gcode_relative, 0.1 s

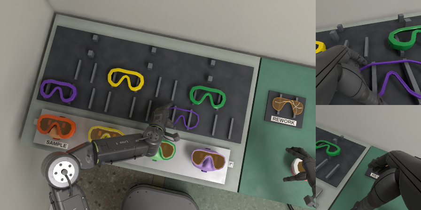R 483 -319 191, -1 46 -89, 100 3 0, 81, tips 12 -9 104, 18 87 105, 3 88 106, -10 88 102, -23 85 88. L 578 71 20, 15 -46 -88, -94 -34 2, 54, tips 13 6 105, 13 -85 105, 5 -37 63, -9 -34 56, -18 -33 50. Base. Camera 446 114 1146, 14 2 -99, 21 -98 1

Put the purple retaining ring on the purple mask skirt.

T2 G91 G1 X0.0 Y0.0 Z0.0 A0.0 B0.0 C0.0 S41.5
T2 M100 (thumb) 0.0 -5.0 0.0
T2 M100 (index) 0.0 6.0 0.0
